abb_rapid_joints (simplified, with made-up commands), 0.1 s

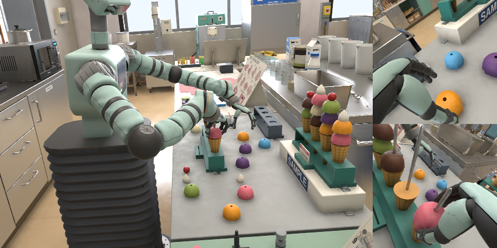R joints 41 59 -41 119 84 -65 54, 433 -122 943, -18 33 -93, 87 50 0, 45, tips 13 10 104, 18 67 105, 3 68 105. L joints 57 43 -58 79 76 -49 49, 591 114 863, -9 -33 -94, -96 26 0, 68, tips 13 1 105, 18 -80 105, 3 -79 105. Torso joints 274. Base. Camera 317 -1215 1398, 1 94 -35, 100 -3 -6
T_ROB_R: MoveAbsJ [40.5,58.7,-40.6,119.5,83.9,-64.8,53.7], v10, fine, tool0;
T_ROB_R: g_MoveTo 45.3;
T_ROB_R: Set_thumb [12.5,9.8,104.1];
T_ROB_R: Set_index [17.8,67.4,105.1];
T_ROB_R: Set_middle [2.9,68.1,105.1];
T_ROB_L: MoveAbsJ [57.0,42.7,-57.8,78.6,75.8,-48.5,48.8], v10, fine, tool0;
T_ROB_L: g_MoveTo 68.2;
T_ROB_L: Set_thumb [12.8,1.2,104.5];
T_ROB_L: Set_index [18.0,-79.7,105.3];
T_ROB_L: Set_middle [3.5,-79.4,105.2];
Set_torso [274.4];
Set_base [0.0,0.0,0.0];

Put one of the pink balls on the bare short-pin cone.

T_ROB_R: MoveAbsJ [40.7,58.7,-40.7,118.9,85.0,-64.5,51.9], v30, fine, tool0;
T_ROB_R: g_MoveTo 30.6;
T_ROB_R: Set_thumb [13.1,17.3,103.7];
T_ROB_R: Set_index [17.3,62.9,104.6];
T_ROB_R: Set_middle [3.4,65.1,104.6];
T_ROB_L: MoveAbsJ [55.8,41.1,-58.1,76.1,74.8,-46.3,46.6], v100, fine, tool0;
T_ROB_L: g_MoveTo 61.8;
T_ROB_L: Set_thumb [12.8,-2.8,104.5];
T_ROB_L: Set_index [18.0,-75.7,105.3];
T_ROB_L: Set_middle [3.5,-75.4,105.2];
Set_base [0.1,0.1,0.0];
